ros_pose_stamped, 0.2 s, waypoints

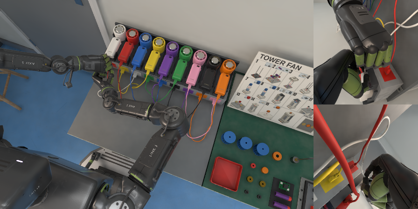R 544 104 82, 99 16 0, -14 89 -44, 0, tips 18 40 106, 19 50 108, 7 45 63, -10 43 56, -22 42 51. L 567 114 99, 79 -6 -61, 4 100 -5, 0, tips 18 -34 107, 19 -55 108, 7 -44 71, -10 -40 63, -21 -40 57. Base. Camera 174 -274 951, 30 10 -95, 34 -94 1
right_pose: {position: {x: 0.5441, y: 0.1036, z: 0.0821}, orientation: {x: -0.215, y: 0.673, z: -0.105, w: 0.700}}
right_gripper: {position: 0.0000}
right_thumb: {thumb_x: 0.0177, thumb_y: 0.0401, thumb_z: 0.1057}
right_index: {index_x: 0.0194, index_y: 0.0501, index_z: 0.1079}
right_middle: {middle_x: 0.0065, middle_y: 0.0450, middle_z: 0.0626}
right_ring: {ring_x: -0.0104, ring_y: 0.0428, ring_z: 0.0558}
right_little: {little_x: -0.0221, little_y: 0.0417, little_z: 0.0509}
left_pose: {position: {x: 0.5667, y: 0.1139, z: 0.0985}, orientation: {x: 0.006, y: 0.896, z: -0.031, w: 0.443}}
left_gripper: {position: 0.0000}
left_thumb: {thumb_x: 0.0176, thumb_y: -0.0344, thumb_z: 0.1069}
left_index: {index_x: 0.0187, index_y: -0.0548, index_z: 0.1079}
left_middle: {middle_x: 0.0066, middle_y: -0.0436, middle_z: 0.0708}
left_ring: {ring_x: -0.0096, ring_y: -0.0405, ring_z: 0.0627}
left_little: {little_x: -0.0212, little_y: -0.0396, little_z: 0.0566}
base: {forward: 0.0000, left: 0.0000, turn_left: 0.000}

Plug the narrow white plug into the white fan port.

right_pose: {position: {x: 0.5446, y: 0.1035, z: 0.0819}, orientation: {x: -0.215, y: 0.673, z: -0.105, w: 0.699}}
right_thumb: {thumb_x: 0.0185, thumb_y: 0.0457, thumb_z: 0.1030}
right_index: {index_x: 0.0204, index_y: 0.0446, index_z: 0.1044}
right_ring: {ring_x: -0.0106, ring_y: 0.0430, ring_z: 0.0558}
right_little: {little_x: -0.0217, little_y: 0.0417, little_z: 0.0509}
left_pose: {position: {x: 0.5698, y: 0.1134, z: 0.0981}, orientation: {x: 0.009, y: 0.893, z: -0.025, w: 0.449}}
left_thumb: {thumb_x: 0.0185, thumb_y: -0.0399, thumb_z: 0.1048}
left_index: {index_x: 0.0197, index_y: -0.0508, index_z: 0.1058}
left_middle: {middle_x: 0.0065, middle_y: -0.0436, middle_z: 0.0686}
left_ring: {ring_x: -0.0096, ring_y: -0.0405, ring_z: 0.0600}
left_little: {little_x: -0.0202, little_y: -0.0400, little_z: 0.0547}
base: {forward: 0.0001, left: 0.0000, turn_left: 0.000}
